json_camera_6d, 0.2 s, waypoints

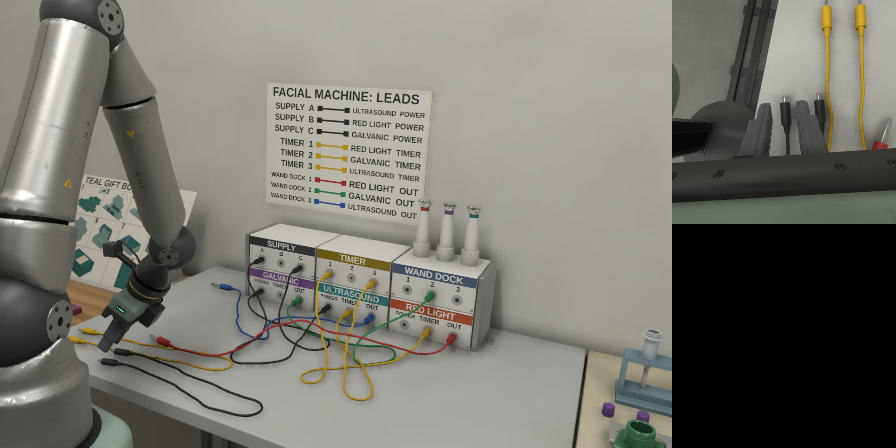R -397 205 985, -58 75 31, 20 -24 95, 23. Base. Camera 509, 4 -97 -25
{"arm": {"position": [-0.397, 0.205, 0.985], "rotation": [-0.789, -0.614, 0.016, 0.203, -0.236, 0.950], "gripper": 0.023}, "base": [0.000, 0.000, 0.000]}

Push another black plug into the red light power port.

{"arm": {"position": [-0.397, 0.224, 0.991], "rotation": [-0.787, -0.616, 0.023, 0.211, -0.234, 0.949], "gripper": 0.023}, "base": [0.000, 0.000, 0.000]}
